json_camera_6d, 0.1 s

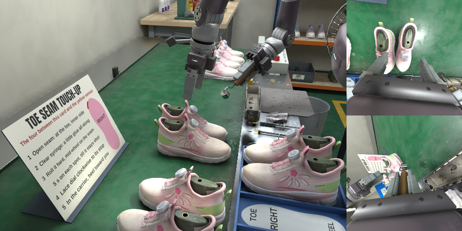R 237 -128 1082, -71 70 -5, 54 59 60, 22. L 59 -78 914, -16 85 51, 35 -43 83, 82. Base. Camera 512, 0 -89 -46
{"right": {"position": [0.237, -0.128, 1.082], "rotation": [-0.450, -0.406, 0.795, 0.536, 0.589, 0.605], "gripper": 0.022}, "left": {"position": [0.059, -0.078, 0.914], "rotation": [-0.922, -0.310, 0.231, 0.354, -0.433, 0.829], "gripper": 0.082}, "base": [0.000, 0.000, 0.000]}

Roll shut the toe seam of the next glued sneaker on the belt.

{"right": {"position": [0.238, -0.129, 1.086], "rotation": [-0.451, -0.403, 0.796, 0.533, 0.594, 0.603], "gripper": 0.012}, "left": {"position": [0.060, -0.080, 0.917], "rotation": [-0.922, -0.310, 0.232, 0.354, -0.430, 0.831], "gripper": 0.082}, "base": [0.000, -0.001, 0.000]}
